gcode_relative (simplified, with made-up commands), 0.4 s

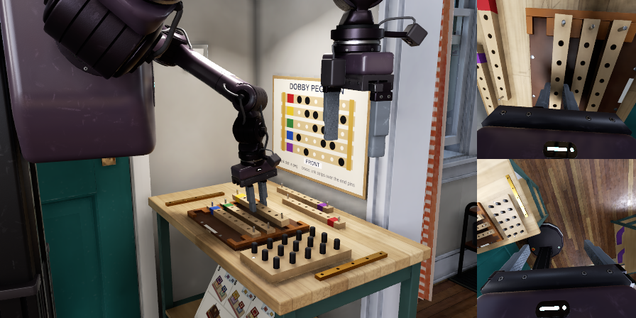R 399 -193 1131, 0 0 -100, 0 -100 0, 110. L 429 295 863, 13 5 -99, -96 -24 -14, 23. Base. Camera 69 -727 1252, 28 93 -24, 96 -29 -1

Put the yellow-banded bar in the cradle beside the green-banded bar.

T2 G91 G1 X0.8 Y-0.8 Z-7.2 A0.0 B0.0 C0.0 S13.3
